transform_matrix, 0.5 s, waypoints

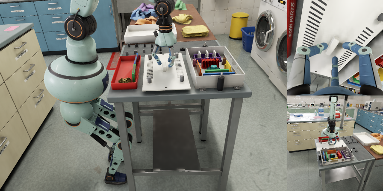R 361 -118 50, 1 0 -100, 100 -6 1, 46, tips 0 -31 146, 27 15 147, -27 15 147. Base. Camera 276 -1119 513, -3 84 -54, 100 -1 -7
matrix: 0.056 0.998 0.006 0.361 0.998 -0.056 -0.003 -0.118 -0.002 0.006 -1.000 0.050; gripper: 0.046; thumb: 0.000 -0.031 0.146; index: 0.027 0.015 0.147; middle: -0.027 0.015 0.147
base: 0.000 0.000 0.000

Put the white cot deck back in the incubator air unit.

matrix: 0.056 0.998 0.007 0.361 0.998 -0.056 -0.003 -0.118 -0.002 0.007 -1.000 0.034; gripper: 0.028; thumb: 0.000 -0.021 0.147; index: 0.019 0.011 0.147; middle: -0.018 0.010 0.147
